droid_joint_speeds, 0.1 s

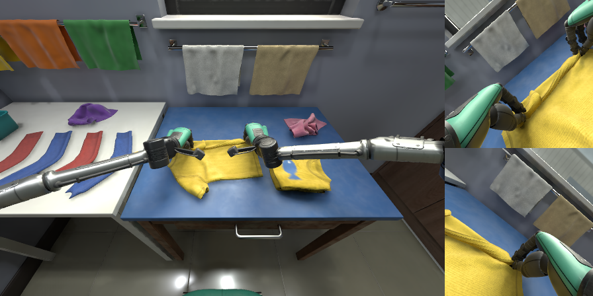R joints 100 36 -119 97 1 -52 111, 663 -102 777, 49 5 -87, 87 7 50, 0, tips 14 40 125, 22 51 126, 7 52 126, -13 47 122, -28 49 109. L joints 74 49 -83 107 11 -52 75, 619 126 779, 36 -5 -93, -92 13 -37, 0, tips 15 -38 125, 22 -50 126, 7 -51 126, -13 -47 121, -28 -49 109. Torso joints 173. Base. Head 0 33. Camera 183 0 1217, 70 0 -71, 0 -100 0

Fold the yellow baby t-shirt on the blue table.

[0.04, 0.03, 0.00, 0.07, 0.11, 0.00, -0.07, 1.00, -0.018, -0.251, 0.075, 0.019, 0.173, 0.035, -0.006, 0.141, 0.021, -0.005, 0.125, 0.010, -0.001, 0.109, 0.001, -0.01, 0.03, 0.01, 0.05, 0.00, -0.01, 0.00, 1.00, -0.020, 0.240, 0.080, 0.016, -0.176, 0.045, -0.003, -0.167, 0.035, -0.005, -0.104, 0.001, -0.001, -0.094, 0.001, 0.000, 0.000, 0.000, 0.00, 0.00, 0.00]
